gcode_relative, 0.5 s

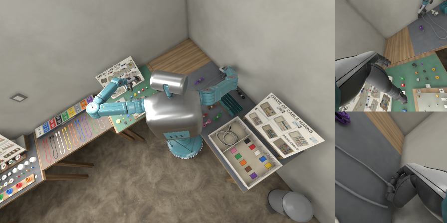R 538 -493 -3, 4 -13 -99, 95 31 0, 0, tips 18 35 105, 19 56 107, 7 44 68. L 348 346 308, 0 0 -100, -83 56 0, 96, tips 15 12 123, 21 -106 124, 4 -106 125. Base. Camera -431 -110 1450, 39 14 -91, -5 -98 -17

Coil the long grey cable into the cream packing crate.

T1 G91 G1 X-20.4 Y41.7 Z65.1 A4.6 B-5.8 C14.2 S0.0
T1 M100 (middle) 0.0 0.1 -3.8
